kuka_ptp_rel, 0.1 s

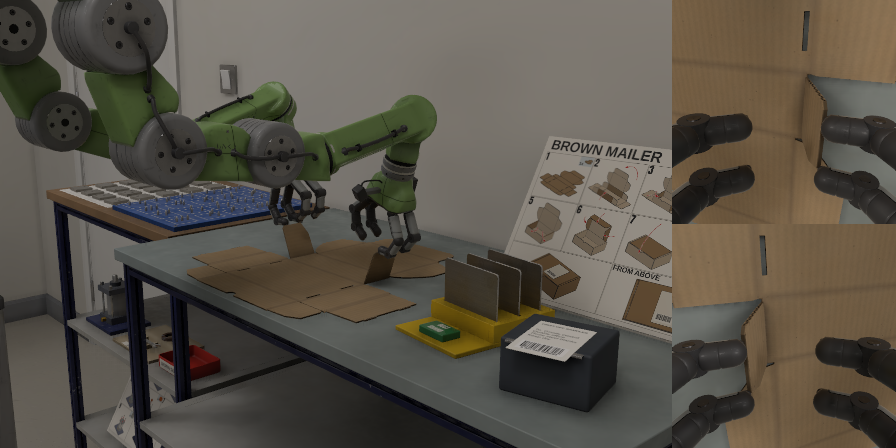R joints 0 20 50 31 156 125 50, 617 -119 70, 1 33 -94, 0 94 33, 39, tips 18 -29 129, 18 26 129, -18 26 129, -18 -27 129. L joints 0 25 33 49 70 -134 -35, 618 113 70, 1 -33 -94, 0 94 -33, 39, tips 18 29 130, 18 -26 129, -18 -26 129, -18 28 129. Torso joints 758. Base. Camera -387 -1193 462, 63 74 -23, 76 -64 -1

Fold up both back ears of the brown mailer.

R: PTP_REL {A1 -0.51, A2 -0.12, A3 -0.13, A4 0.42, A5 0.79, A6 0.03, A7 0.74}
R: GRIP(42.1)
R: SET_index({index_x 0.0, index_y 1.9, index_z 1.0})
R: SET_middle({middle_x 0.0, middle_y 1.9, middle_z 1.0})
L: PTP_REL {A1 -0.38, A2 -0.58, A3 0.28, A4 0.52, A5 0.47, A6 0.97, A7 0.39}
L: GRIP(42.2)
L: SET_thumb({thumb_x 0.0, thumb_y 0.9, thumb_z -1.2})
L: SET_index({index_x 0.0, index_y -2.1, index_z 0.3})
L: SET_middle({middle_x 0.0, middle_y -2.1, middle_z 0.3})
L: SET_ring({ring_x 0.0, ring_y 1.6, ring_z 0.3})
